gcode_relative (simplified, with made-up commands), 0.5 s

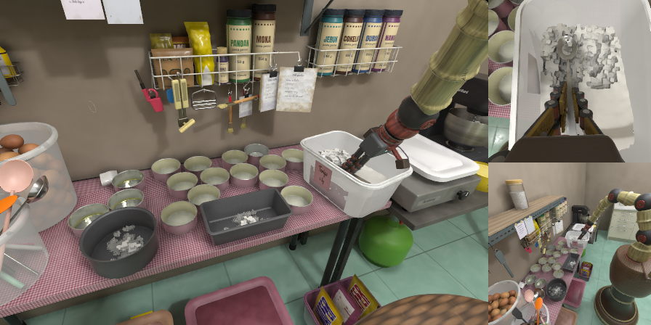R 614 -340 841, 46 7 -89, 14 -99 -1, 9. Camera 93 225 1302, 79 -30 -54, -34 -94 2

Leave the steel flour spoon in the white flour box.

G91 G1 X-0.3 Y2.5 Z0.0 A0.0 B0.0 C0.0 S0.2
